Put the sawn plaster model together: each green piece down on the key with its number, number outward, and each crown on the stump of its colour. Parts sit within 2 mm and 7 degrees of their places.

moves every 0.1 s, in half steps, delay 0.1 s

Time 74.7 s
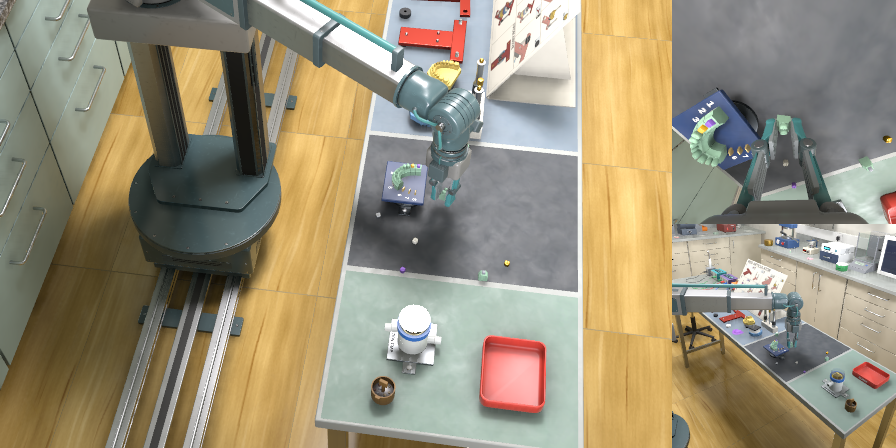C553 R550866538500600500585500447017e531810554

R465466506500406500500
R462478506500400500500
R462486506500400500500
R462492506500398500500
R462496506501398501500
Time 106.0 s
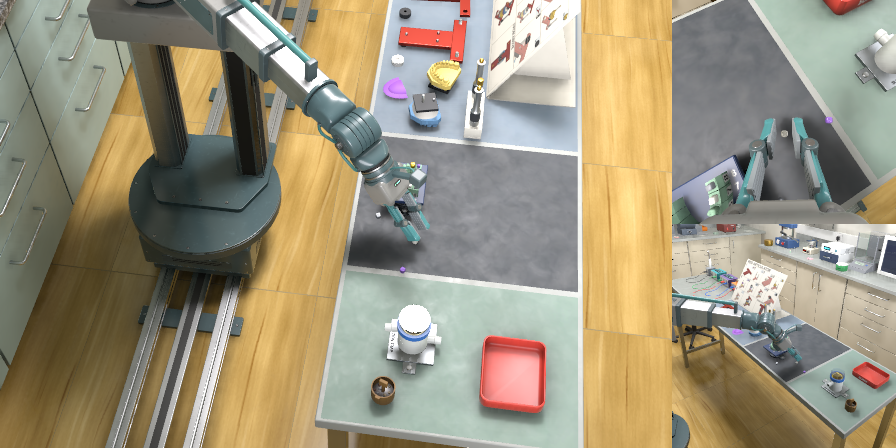C553 R536868517550578463440500420021e491821557

R500524500
R500528500
R500526500
R500522500
hold
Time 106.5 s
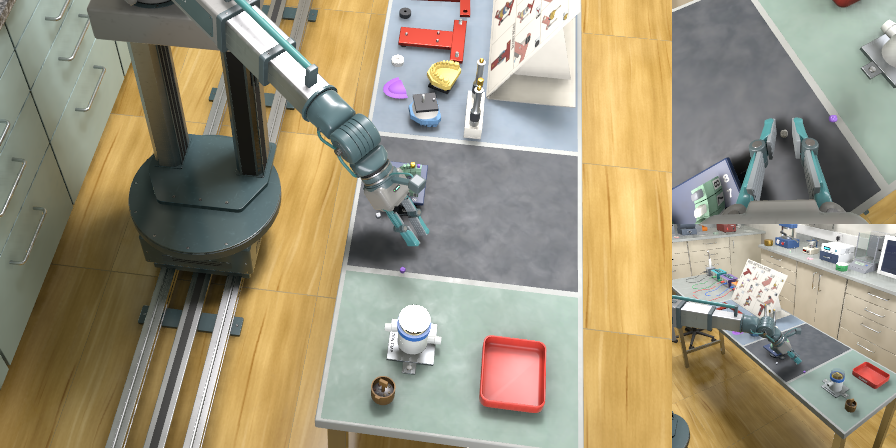C553 R536872517551577462440500420021e491825557

hold
hold
R500500500500500500489
hold
hold
hold
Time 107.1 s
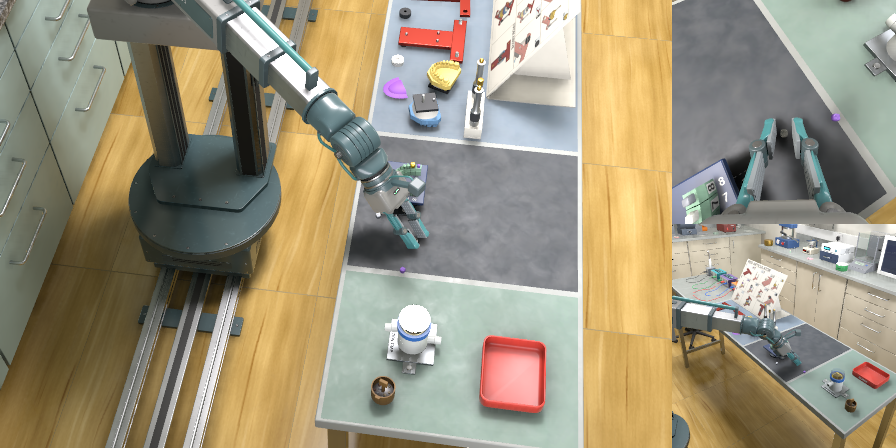C553 R536874517551577462440500420018e491826557

hold
R500500500500500500497
hold
hold
hold
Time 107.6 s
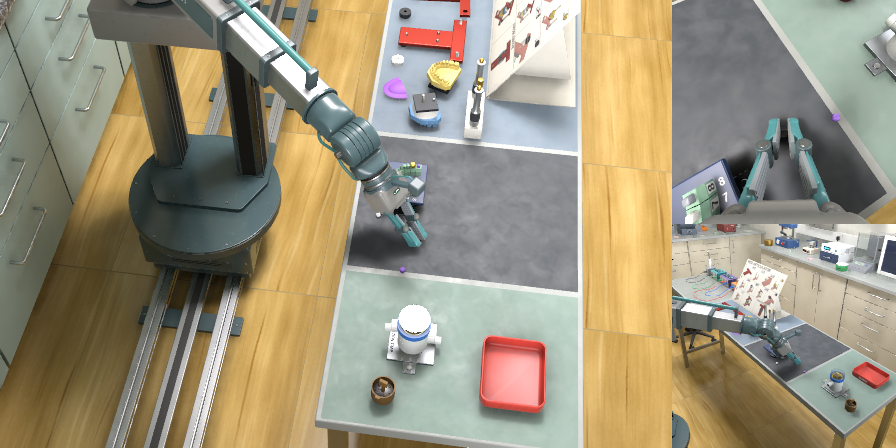C553 R536874517551577462440500420010e491826557

hold
R500488500
R499474501500498500500
R498450513500494500500
R497430528501490501500
R495426561501480501500
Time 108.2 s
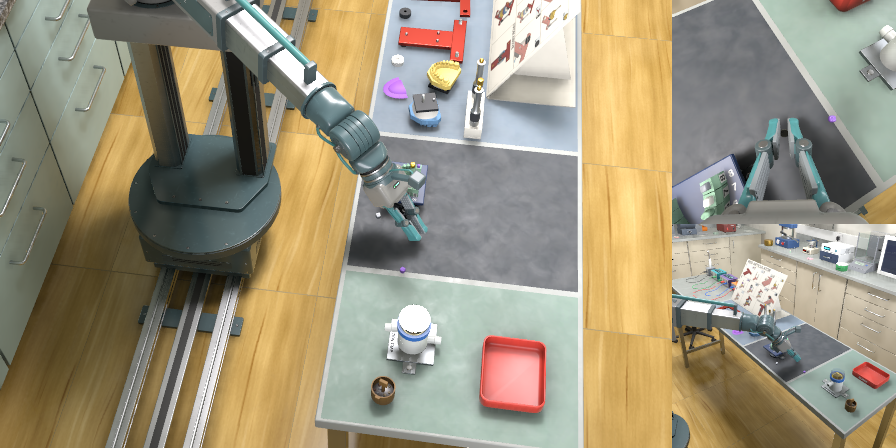C553 R535868518551577463442500418010e490823558

R494434589501470501500
R494454603500464500500
R494474597500466500500
R494492569501476499500
R498504538501486499500
